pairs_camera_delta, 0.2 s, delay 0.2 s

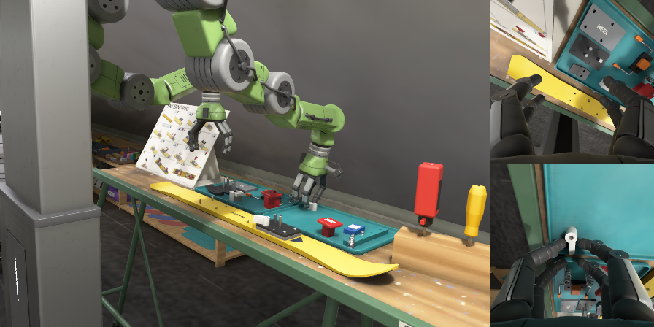R 183 110 1295, -19 92 33, -67 12 -74, 18, tips 19 -17 146, 18 17 146, -18 16 147, -18 -16 147. L -115 -49 1398, -4 98 20, 94 10 -31, 94, tips 18 55 147, 18 -55 147, -18 -55 147, -18 55 147. Base. Camera 1249, 4 -98 -20

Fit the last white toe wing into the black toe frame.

R: position x=+0 y=+0 z=+0 rotation rx=+0.1 ry=+0.0 rz=-0.1 grip=-8 thumb thumb_x=+0 thumb_y=+4 thumb_z=+0 index index_x=+0 index_y=-4 index_z=+0 middle middle_x=+0 middle_y=-5 middle_z=+0 ring ring_x=+0 ring_y=+5 ring_z=+0 | L: position x=+0 y=+0 z=+0 rotation rx=+0.0 ry=+0.0 rz=+0.1 grip=+1 thumb thumb_x=+0 thumb_y=+0 thumb_z=+0 index index_x=+0 index_y=-1 index_z=+0 middle middle_x=+0 middle_y=-1 middle_z=+0 ring ring_x=+0 ring_y=+0 ring_z=+0 | base forward=+0 left=+0 turn_left=+0.0
